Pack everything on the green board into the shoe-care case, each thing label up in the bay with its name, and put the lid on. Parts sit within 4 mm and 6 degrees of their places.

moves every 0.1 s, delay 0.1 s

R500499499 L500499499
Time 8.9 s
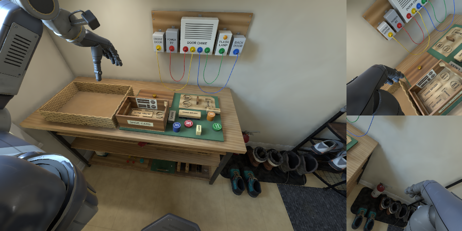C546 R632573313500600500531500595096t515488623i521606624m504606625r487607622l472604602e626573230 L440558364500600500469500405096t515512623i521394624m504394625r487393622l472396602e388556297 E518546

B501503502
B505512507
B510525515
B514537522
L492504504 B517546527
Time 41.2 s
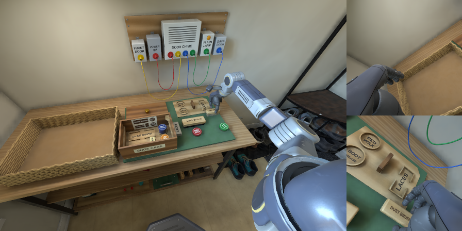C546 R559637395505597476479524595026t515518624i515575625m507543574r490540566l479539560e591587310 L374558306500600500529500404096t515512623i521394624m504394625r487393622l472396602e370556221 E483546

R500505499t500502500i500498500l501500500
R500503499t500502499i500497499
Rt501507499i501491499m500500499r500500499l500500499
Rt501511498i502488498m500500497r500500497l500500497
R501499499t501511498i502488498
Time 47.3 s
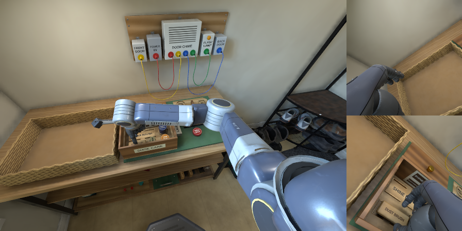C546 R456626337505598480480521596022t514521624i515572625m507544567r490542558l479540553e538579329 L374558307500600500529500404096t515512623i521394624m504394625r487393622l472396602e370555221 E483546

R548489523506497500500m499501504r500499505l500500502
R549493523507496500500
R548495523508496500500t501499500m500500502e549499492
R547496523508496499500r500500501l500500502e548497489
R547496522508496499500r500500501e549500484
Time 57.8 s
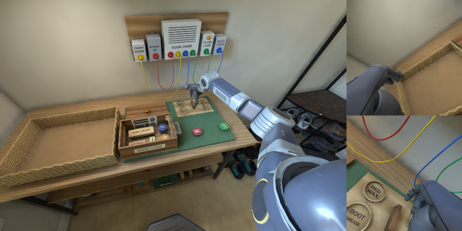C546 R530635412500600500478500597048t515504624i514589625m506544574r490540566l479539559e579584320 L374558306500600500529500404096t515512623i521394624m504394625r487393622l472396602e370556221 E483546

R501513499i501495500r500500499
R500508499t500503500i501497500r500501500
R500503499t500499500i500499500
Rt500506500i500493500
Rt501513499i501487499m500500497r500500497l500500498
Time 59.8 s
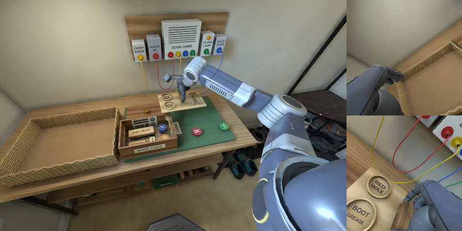C546 R507609388500600501478499597036t515512624i515581625m506545563r490542557l478541551e581572322 L374558306500600500529500404096t515512623i521394624m504394625r487393622l472396602e370555221 E483546

R462493460e483495509
R462493460e476495511
R462493460e474495511
R463493460e469493511
R463495460e467496510
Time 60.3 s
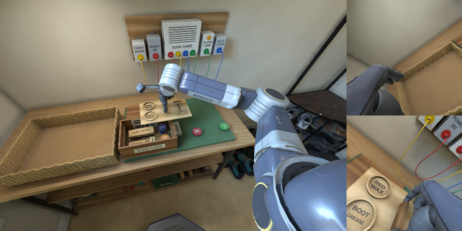C546 R485605366500600501478499597036t515512624i515581625m506545563r490543556l478542550e570569327 L374558306500600500529500404096t515512623i521394624m504394625r487393622l472396602e370555221 E483546

R464500461e464499508
R468509466e467502506
R475517473e473508503
R486520484e486510501
R496519493
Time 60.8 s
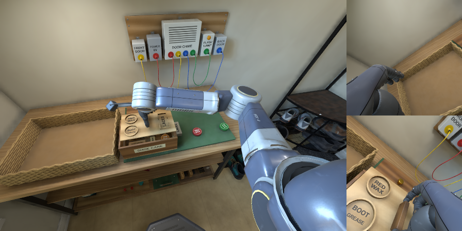C546 R468610348500600500477500597036t515512624i515581625m506545563r490543556l478542550e553570331 L374559306500600500529500404096t515512623i521394624m504394625r487393622l472396602e370556221 E483546

R500512498
R501503499
hold
hold
R501501499500500501500
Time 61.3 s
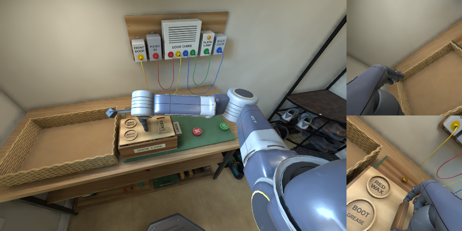C546 R467614348500600500478500597036t515512624i515581625m506545563r490543556l478542550e552572330 L374558306500600500529500404096t515512623i521394624m504394625r487393622l472396602e370555221 E483546

R502504500
R502507500500500501500
R502509499
R501510499
R501510499
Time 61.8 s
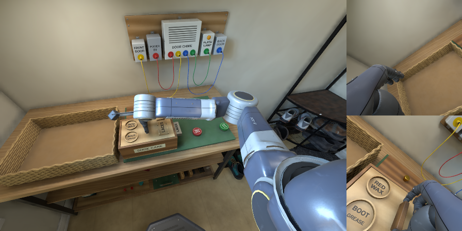C546 R467618348498600500478500597036t515512624i515581625m506545563r490543556l478542550e553574330 L374558306500600500529500404096t515512623i521394624m504394625r487393622l472396602e370555221 E483546

R501506499
hold
hold
hold
R501504499
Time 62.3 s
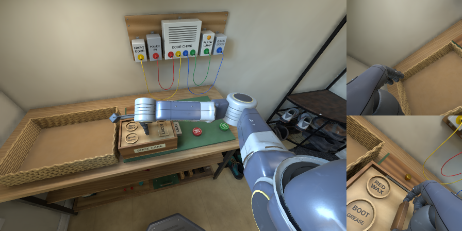C546 R467621348498600500478500597036t515512624i515581625m506545563r490543556l478542550e553576330 L374558306500600500529500404096t515512623i521394624m504394625r487393622l472396602e370555221 E483546

R501510499
R501512499e500504499
R501511499e500503499
R501509500e500503499
R501506500
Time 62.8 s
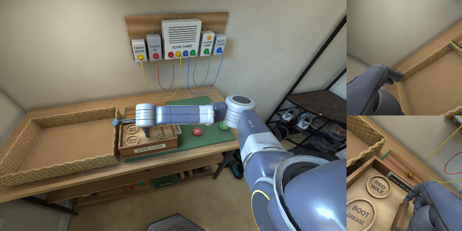C546 R467626348499600500478500597036t515512624i515581625m506545563r490543556l478542550e553578329 L374558306500600500529500404096t515512623i521394624m504394625r487393622l472396602e370555221 E483546

R501502499
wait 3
Rt501509499i501490499
R501499499t501500500i500499500
Rt500498500i500502500
R501497499t500497500i500503500
R501490498t500497500i500503500
R503482497t500499500i500501500
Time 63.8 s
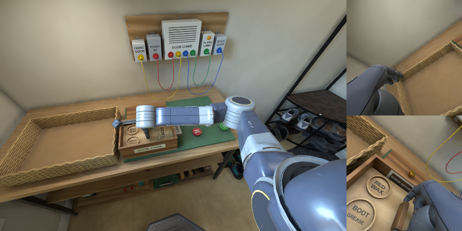C546 R467627348499600500478500597040t515510624i515584625m506545563r490543556l478542550e553579329 L374559306500600500529500404096t515512623i521394624m504394625r487393622l472396602e370556221 E483546

R515476499500498500500
R530475502500495500500m500499503r500499502l500499502e531489497
R543483505500491500500m500499507r500499504l500499503e550493490
R551492508500487500500m500498507r500497505l501498506e562499481
R554498509500485500500m500500506r500499506l501499503e563501473
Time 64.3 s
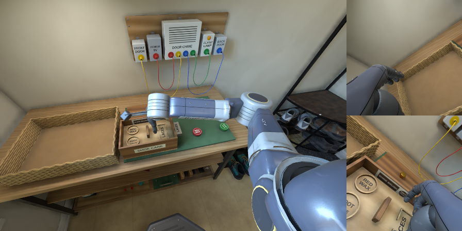C546 R479617348499600500470499595041t515509624i515585625m506544566r490542558l478541552e567575327 L374559307500600500529500404096t515512623i521394624m504394625r487393622l472396602e370556221 E483546

R553500509500485500500m500500505r500500504e559502467
R553501510500486499500r500501503l500500502e553502463
R553502510500486499500r500500502e547501460
R553505509500485500500r500500502
R552510509500485500500l500500502
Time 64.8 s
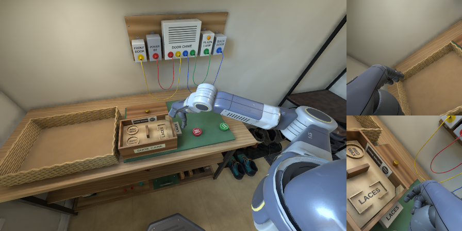C546 R508617354499600500445500584041t515509624i515585625m506543574r490541564l478540557e598575308 L374558307500600500529500404096t515512623i521394624m504394625r487393622l472396602e370556221 E483546

R547521509500486499500r500500501
R539530507500487499500e514514472
R524531504501491499500e506514482
R511527502501496499500e501512491
R503516500l501499501e499508497
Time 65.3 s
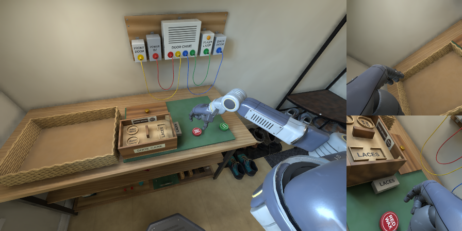C546 R530629358500600500427500568041t515509624i515585625m506543574r490540566l478540559e609582291 L374558307500600500529500404096t515512623i521394624m504394625r487393622l472396602e370555222 E483546

hold
R500500499500500500500
hold
R500499499
R500500499
R501506499
R501513499
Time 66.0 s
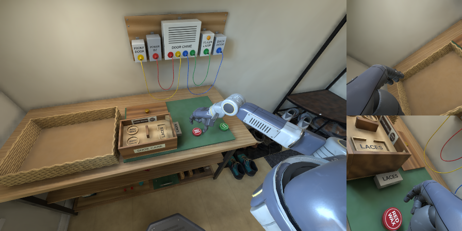C546 R530633358500600500426500568041t515509624i515585625m506543574r490540566l479539560e608584290 L374558307500600500529500404096t515512623i521394624m504394625r487393622l472396602e370556222 E483546

R501516499
R500517499t500504500i500496500
R500515499t500512500i500488500
R500511499t500502500i500498500
R501506499t501506500i501495500m500500499r500500499l500500499
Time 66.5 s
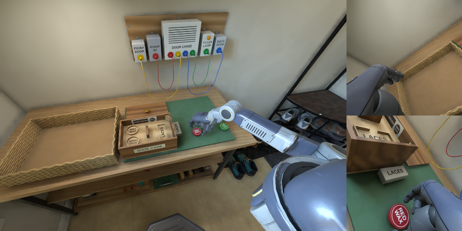C546 R530642358500600500426500567035t515512624i515581625m506543574r490540566l479539560e607589288 L374558307500600500529500404096t515512623i521394624m504394625r487393622l472396602e370556222 E483546

R501502499t501500500m500501500r500500501
Rt500506499i501491499m500500499r500500499
Rt500510499i501487498m500500497r500500497l501500497
Rt500512498i501487498
Rt501514498i501487498m500500497r500500497
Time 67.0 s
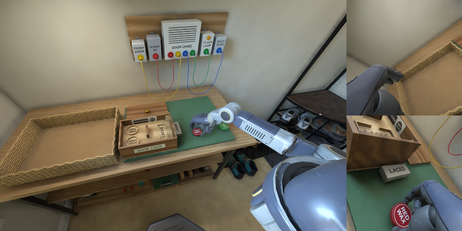C546 R531643358500600500426500568029t515516624i515576625m506543572r490540565l479539558e607590288 L374558307500600500529500404096t515512623i521394624m504394625r487393622l472396602e370556222 E483546

R500498499m500500497r500500497l501500498
R500490499m500500497l500500498e502492503
R501479499m500500497r500500497l500500498
R500465499m500500497r500500497l500500498
R497455498
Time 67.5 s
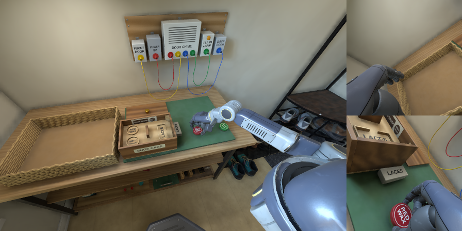C546 R531639358500600500426500568028t515516624i515575625m506543567r490540560l479539554e608587288 L374559307500600500529500404096t515512623i521394624m504394625r487393622l472396602e370556221 E483546

R487454498m500500497r500501498l500501498e499475517
R475460497e493475525
R462472496e485482531
R454483496m500501499r499501499l500501499e478488535
R451491496e472492536
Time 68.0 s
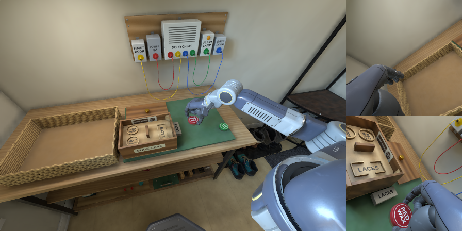C546 R520618357500600500426500568028t515516624i515575625m506543564r491541558l479540552e605576299 L374558307500600500529500404096t515512623i521394624m504394625r487393622l472396602e370556222 E483546

R450497495e468494535
R450499495m500501499r500501499l500501499e465495533
R450500495e461497531
R450500495e459498528
R450500495e456498525
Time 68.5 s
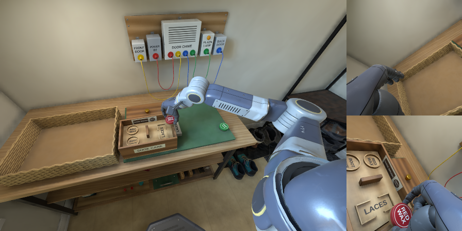C546 R492615355500600500426500568029t515516624i515575625m506545562r490542556l478541551e587572318 L374558307500600500529500404096t515512623i521394624m504394625r487393622l472396602e370555221 E483546

R450500495e454497522
R450500495e454498518
R450501495e453500514
R452503495e454500510
R458508496e460502506
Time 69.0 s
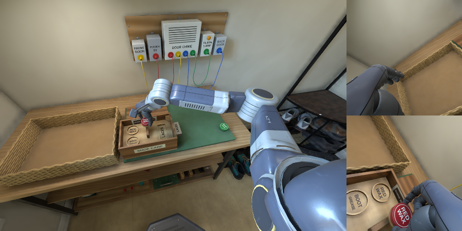C546 R464616353500600500426500567029t515516624i515575625m506545562r490542556l478542551e562571329 L374559306500600500529500404096t515512623i521394624m504394625r487393622l472396602e370556221 E483546

R466512497e466504503
R479514497
R491515498
R499509499
hold
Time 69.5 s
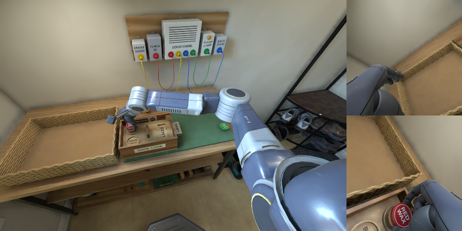C546 R448623352501600500426500568029t515516624i515575625m506545562r490542556l478542551e547573331 L374558306500600500529500404096t515512623i521394624m504394625r487393622l472396602e370555221 E483546

hold
hold
R501501500
R501502501
R502503501
